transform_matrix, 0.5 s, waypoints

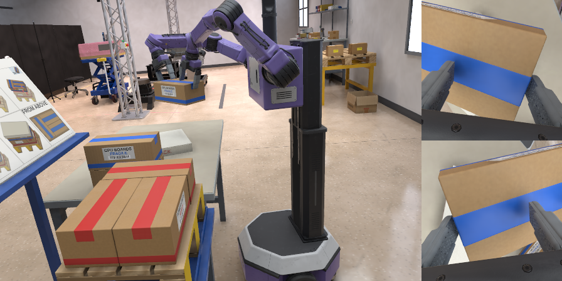R 536 -292 334, -23 27 -94, -60 72 35, 94. L 426 -155 330, 23 -27 -94, -59 72 -35, 94. Base. Camera 441 1478 565, -5 -95 -32, -99 9 -9
right matrix: -0.771 -0.595 -0.225 0.536 -0.636 0.721 0.274 -0.292 -0.001 0.355 -0.935 0.334; gripper: 0.094
left matrix: -0.773 -0.592 0.226 0.426 -0.634 0.725 -0.270 -0.155 -0.003 -0.352 -0.936 0.330; gripper: 0.094
base: 0.000 0.000 0.000

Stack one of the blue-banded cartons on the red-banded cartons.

right matrix: -0.766 -0.592 -0.249 0.533 -0.643 0.704 0.302 -0.281 -0.004 0.391 -0.920 0.334
left matrix: -0.769 -0.587 0.251 0.432 -0.639 0.707 -0.303 -0.158 0.001 -0.393 -0.919 0.334
base: -0.065 0.007 -0.206
